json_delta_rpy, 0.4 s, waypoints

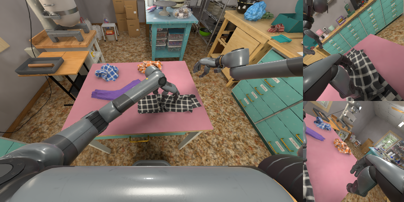R 648 -303 273, 15 7 -99, 85 49 16, 30, tips 17 24 123, 26 70 125, 6 70 124, -15 71 121. L 524 -117 168, -2 -2 -100, -7 100 -2, 56, tips 17 -11 124, 27 -83 125, 6 -84 124, -16 -83 121. Base. Head 0 54. Camera 123 0 700, 58 0 -81, 0 -100 0

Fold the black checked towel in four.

{"right": {"position": {"x": -26.9, "y": 4.7, "z": -11.2}, "rotation": {"roll": -1.7, "pitch": 3.5, "yaw": 10.3}, "grip": 0.32, "thumb": {"thumb_x": 0.1, "thumb_y": -0.6, "thumb_z": 0.0}, "index": {"index_x": 0.0, "index_y": -0.7, "index_z": 0.0}, "middle": {"middle_x": 0.0, "middle_y": -0.1, "middle_z": 0.0}, "ring": {"ring_x": 0.0, "ring_y": -1.0, "ring_z": 0.0}}, "left": {"position": {"x": -1.0, "y": 4.8, "z": 12.1}, "rotation": {"roll": 0.5, "pitch": -0.1, "yaw": 0.5}, "grip": 0.50, "thumb": {"thumb_x": 0.1, "thumb_y": -7.0, "thumb_z": -0.5}, "index": {"index_x": -0.1, "index_y": 3.9, "index_z": 0.0}, "middle": {"middle_x": 0.0, "middle_y": 2.5, "middle_z": 0.0}, "ring": {"ring_x": 0.0, "ring_y": 2.7, "ring_z": 0.0}}, "base": {"forward": -0.6, "left": 0.0, "turn_left": 0.0}, "head": {"pan": 0.0, "tilt": -0.3}}
